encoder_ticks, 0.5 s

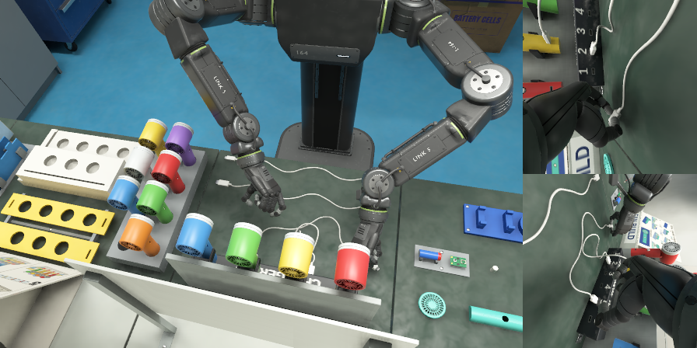R joints 126 20 -146 102 25 -15 56, 616 -73 893, 62 -19 -76, 29 96 -1, 30, tips 13 10 91, 13 69 91, 6 36 62, -8 33 55, -18 33 50. L joints 94 36 -117 90 33 -47 35, 665 200 811, 41 50 -76, -78 62 0, 3, tips 18 -26 92, 15 -46 93, 6 -38 53, -8 -37 47, -19 -35 43. Torso joints 607. Base. Camera 1002 109 1701, -51 -21 -83, -24 97 -10
3479,2272,386,3207,2335,1875,2690,30,13,10,91,13,69,91,6,36,62,-8,33,55,-18,33,50,3120,2462,721,3069,2424,1510,2452,3,18,-26,92,15,-46,93,6,-38,53,-8,-37,47,-19,-35,43,607,0,0,2048

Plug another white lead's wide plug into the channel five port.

3485,2266,380,3213,2329,1865,2710,30,13,10,90,13,69,91,6,36,62,-8,33,55,-18,33,49,3109,2458,720,3062,2416,1515,2458,0,18,-42,80,21,-23,74,6,-38,52,-8,-37,47,-19,-35,42,606,0,0,2048
